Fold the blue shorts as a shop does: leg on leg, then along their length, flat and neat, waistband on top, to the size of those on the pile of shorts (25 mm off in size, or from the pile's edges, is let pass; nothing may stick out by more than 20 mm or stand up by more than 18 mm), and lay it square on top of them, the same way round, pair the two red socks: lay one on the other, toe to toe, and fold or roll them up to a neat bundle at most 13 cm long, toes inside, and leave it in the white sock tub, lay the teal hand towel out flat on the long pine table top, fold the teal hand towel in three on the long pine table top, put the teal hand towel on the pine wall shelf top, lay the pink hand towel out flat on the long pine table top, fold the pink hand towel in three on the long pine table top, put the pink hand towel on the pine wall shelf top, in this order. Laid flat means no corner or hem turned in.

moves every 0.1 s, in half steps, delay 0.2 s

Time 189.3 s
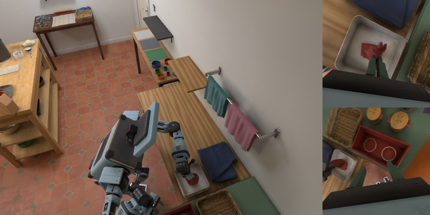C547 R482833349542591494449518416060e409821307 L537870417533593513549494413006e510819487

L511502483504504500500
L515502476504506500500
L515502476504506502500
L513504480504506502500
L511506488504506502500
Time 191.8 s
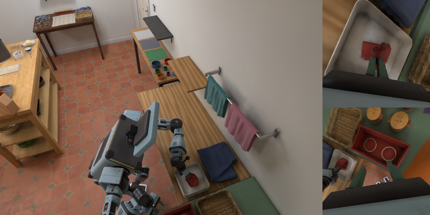C547 R482833349542591494449518416060e409821307 L534883423543589489549466420006e515831507

L493520514496500498500
L493518512496500498500
L495514509496498498500
L497510505
L499506502498500499500
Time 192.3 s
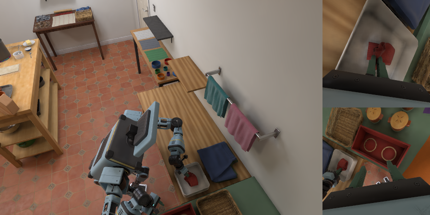C547 R482833349542591494449518416060e409821308 L532887426545588485549462422006e515835511

hold
hold
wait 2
L499502502499500502500
L499506502
L499510502499502502500
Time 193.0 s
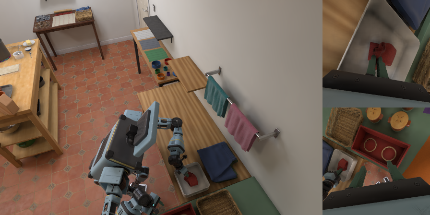C547 R482833349542591494449518416060e409821307 L532888427545588484549461422006e515836512

L499510502499502502500e500498504
L498508504
L498506504499500502500
L497506501
hold
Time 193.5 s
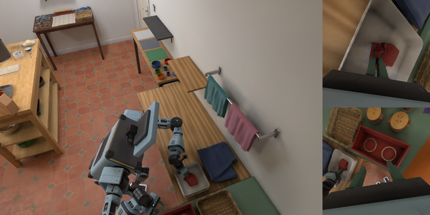C547 R482833349542591494449518416060e408821307 L531890427543589483549461422006e515836513

hold
hold
L502500501498500499510
L502500501498500499518
L502498501
L499496502500500500506
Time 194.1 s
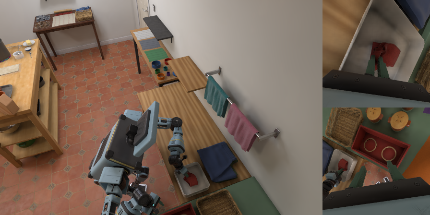C547 R482833349542591494449518416060e408821307 L531890427543588483549461422022e515836514

L501494503
L498494504
hold
hold
hold
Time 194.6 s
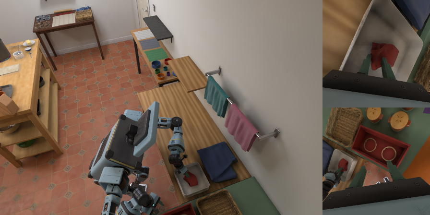C547 R482833349542591494449518416060e408821307 L531889428543588483549461422030e515836515

hold
L495492506
L486482513500502500500
L482470518
L479462518502500501503
L480458517
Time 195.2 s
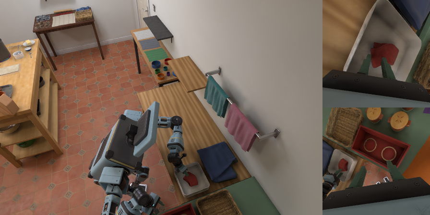C547 R482833349542591494449518416060e408821307 L528884431543588482548460422030e515834517

L481456515e502468510
L483454516500500500500
L483454516500502500505
L484454517500504500500
L485454519500506500504
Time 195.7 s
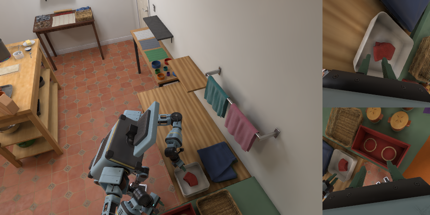C547 R482833349542591494449518416060e408821307 L523873435543588482548461421038e515827521

L485454519500508500500
L487456520500508500503
L487456520502508501500
L487456520502508501503e495472522
L487456520500508500500e493468526
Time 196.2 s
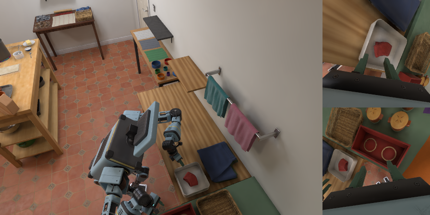C547 R482833349542591494449518416060e408821307 L520861440542588479542461418045e514821527

L486456522500508500500
L490464519500506500500
L494474515
L498486508500502500500
L499496502500502500503
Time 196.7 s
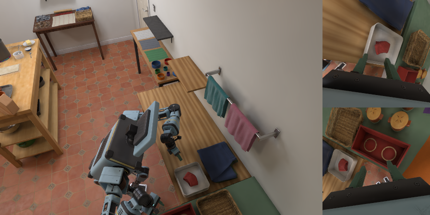C547 R482833349542591494449518416060e408820308 L517851446541588477537461416048e513815533

hold
hold
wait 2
B500501504
B500503514
B499506529
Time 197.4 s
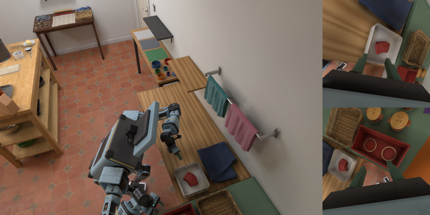C547 R482833349542591494449518416060e409820308 L517850446541588477537461416051e512815533

B498510543
B497513555
B497514564
B497515570
B497515572
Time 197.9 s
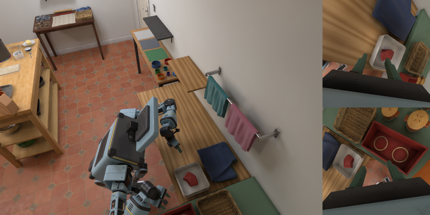C547 R499833370542591501464518408060e434820316 L516850472544588484551461423051e497815557

B497515570
B497514565
B497512556
B498510545
B499507531
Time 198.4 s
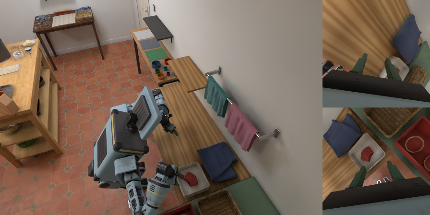C547 R517833405541591512488518402060e467820336 L508850508547588495568461439051e468815585

B499503516
hold
hold
hold
hold
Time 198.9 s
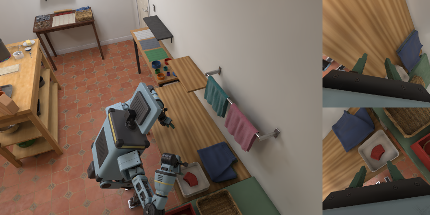C547 R520833413540591514494518402060e474820342 L504850515547588498572461443051e460815590

hold
hold
R501500503 L502500501
R506500514506500501500 L510498503502502496500
R511498531514502503500 L520496504504502493497
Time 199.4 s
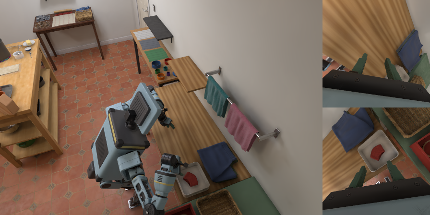C547 R520833413540591514494518402060e474820342 L505850515547588498572461443051e460815590

R516498547524504506500 L532496508506504489500
R519496558530506507497 L542494511507504486500
R521494563532508508500 L545494513507504486500
R521492563532508508500 L545494513507504486500
R521492563533508511500 L544494516510504485500
